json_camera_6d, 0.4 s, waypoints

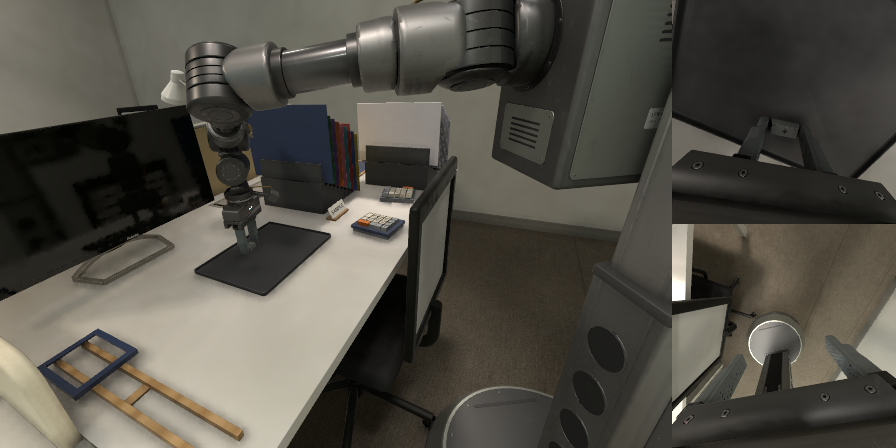R 597 -262 799, 6 90 43, 100 -9 4, 110. L -229 54 881, 7 90 44, -24 44 -87, 43. Camera 1184, -6 -90 -43
{"right": {"position": [0.597, -0.262, 0.799], "rotation": [-0.074, -0.430, 0.900, 0.995, -0.089, 0.039], "gripper": 0.110}, "left": {"position": [-0.229, 0.054, 0.881], "rotation": [0.969, 0.047, -0.243, -0.239, 0.440, -0.866], "gripper": 0.043}}

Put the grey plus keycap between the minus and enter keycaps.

{"right": {"position": [0.598, -0.262, 0.799], "rotation": [-0.074, -0.430, 0.900, 0.995, -0.089, 0.039], "gripper": 0.110}, "left": {"position": [-0.229, 0.050, 0.879], "rotation": [0.969, 0.047, -0.243, -0.239, 0.441, -0.865], "gripper": 0.034}}
